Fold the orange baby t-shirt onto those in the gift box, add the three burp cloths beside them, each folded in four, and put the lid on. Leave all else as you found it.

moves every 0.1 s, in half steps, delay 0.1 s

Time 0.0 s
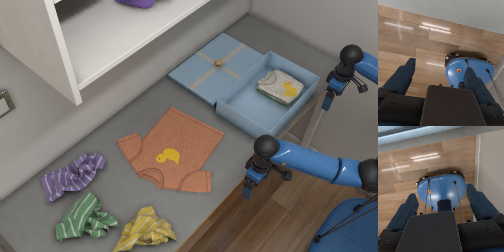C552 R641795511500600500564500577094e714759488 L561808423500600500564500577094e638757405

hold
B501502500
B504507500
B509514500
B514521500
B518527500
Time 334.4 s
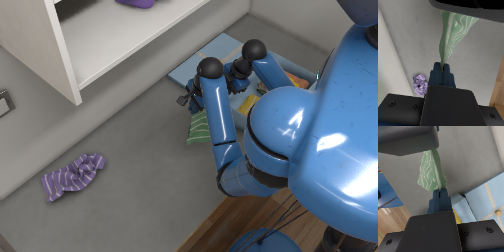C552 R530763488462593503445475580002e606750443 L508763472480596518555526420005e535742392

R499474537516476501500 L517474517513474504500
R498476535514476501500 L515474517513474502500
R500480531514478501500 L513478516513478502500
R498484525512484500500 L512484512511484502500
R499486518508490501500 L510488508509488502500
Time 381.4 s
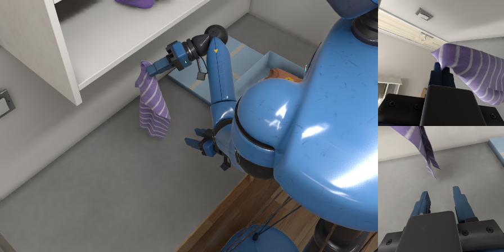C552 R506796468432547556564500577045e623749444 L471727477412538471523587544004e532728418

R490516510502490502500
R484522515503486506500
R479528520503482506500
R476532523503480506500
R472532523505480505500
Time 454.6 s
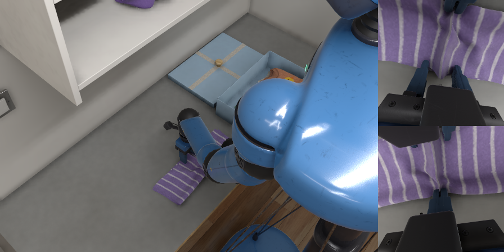C552 R524832453474594522564500577002e614750442 L504833469500600500436500423046e525739401

L500502500
hold
hold
L500500500500502502490
L500500500500502502490
L500500500500500500490
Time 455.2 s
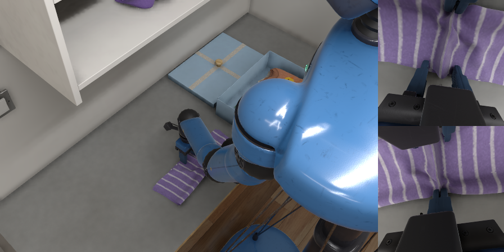C552 R524832453474594522564500577002e614750442 L504833469500600500435500424046e526739401

hold
L498500500500500500490
L500500500500500500490
L500500500500500500490
L500500500500500500490
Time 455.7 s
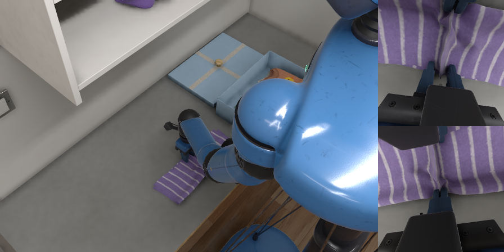C552 R524832453475594522564500577002e614750442 L504833469500600500435500424026e526739401

L500500502500500500490
L500500502500500500490
L500500500500500500492
L500500500500500500492
L500500500500500500495
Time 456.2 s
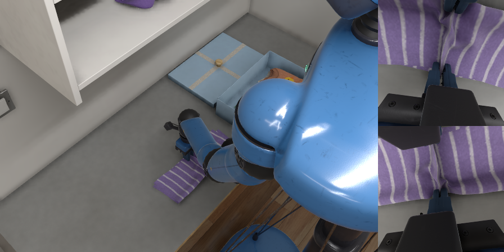C552 R524832453474594522564500577002e614750442 L504833469500600500435500424006e526739401

hold
hold
hold
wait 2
R500496500 L500492500
R500490500 L500484500500500498500
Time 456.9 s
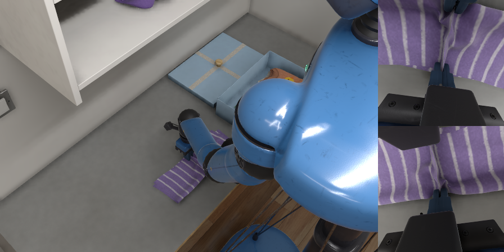C552 R524832453475594522564500577002e614750442 L504833469500600500435500424004e526739400

R498482500498500500500 L500478500
R500476500 L500472500498498498500
R500470500 L500466500498498498500
R500466500 L498464502
R498466502 L498464502
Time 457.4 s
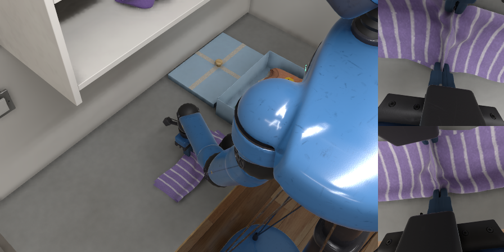C552 R524825453474594521564501577002e616750442 L504825469501600499436500423004e526741398

R498464502 L496462503500498500500
R498462502500498498500 L494462503
R499462504500496500500 L494464503500498502500
R497464505500496500500 L494464503500496502500
R499464504500496500500 L494462503
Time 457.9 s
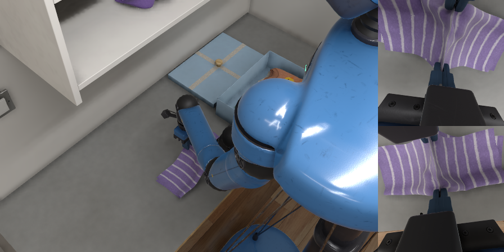C552 R523815454474594520562501578002e618750442 L502814470500600500438500422004e527742396

R499462504500494500500 L492462503500496500500
R499462506500492498500 L492464501500492500500
R499464508500492498500 L492464501500490500500
R499464508500490498500 L492464499500488500500
R501464508500486498500 L492464499500486500500
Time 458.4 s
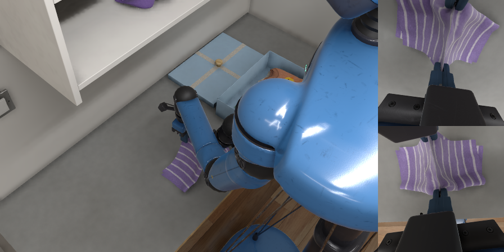C552 R523804456473595518556500583002e619750442 L500804471500600500444500417004e526742395

R499464508500486498500 L492464499500486500500
R500466510500486498500 L492464499500486500500
R500466512500484500500 L492464499500484500500
R503466514500482502500 L494466499500480502500
R503466516502480502500 L493466497500478502500
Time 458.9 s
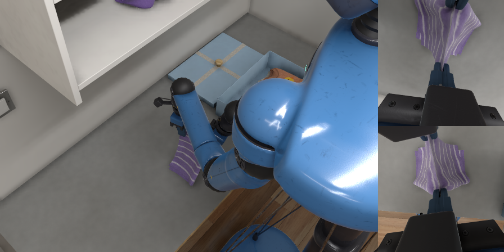C552 R523795459471595513543500590002e619750441 L498794470500600501458501409004e526742395

R503466518502478502500 L495466497503478504500
R504466520502476500500 L494466499503478504500
R504468520504476499500 L496470499503476504500
R502472520504476501500 L496472499503476504500
R502474520504478501500 L498474500505478503500
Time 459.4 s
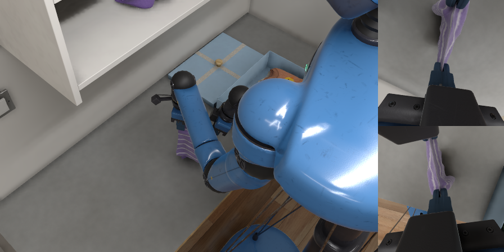C552 R524787463468594509524498597002e618750440 L497786470497600503476502403004e526742395

R502474522504480501500 L498474500504478501500
R504476522504478499500 L500476500502478502500
R504476522506478499500 L502478502503478504500
R502478522506480501500 L503478504505478503500
R502480524506480501500 L503480504504478501500
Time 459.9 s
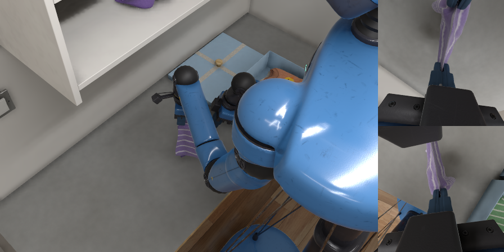C552 R524779470465594507502494600002e616750439 L497779470493600506499506400004e526742394

R502480524506478499500 L503480504504478501500
R502480524506478499500 L503480504505478503500
R502480524506478499500 L505480503507478503500
R500482524506478501500 L505482503507480503500
R502482524506480501500 L505482503505480503500
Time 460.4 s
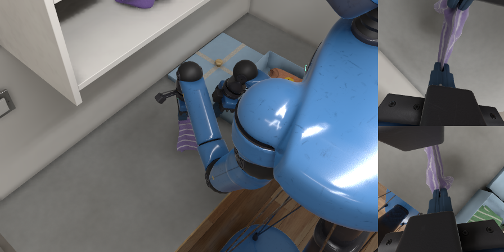C552 R525774477464593504481488597002e611750440 L498774471489599510519512403004e527743394

R502480524506480501500 L507480505504478501500
R503480526506480499500 L507480505506478501500
R501480526506480499500 L505482505507480503500
R501480526506480501500 L505482505507480503500
R501480526506480501500 L505480507507480503500
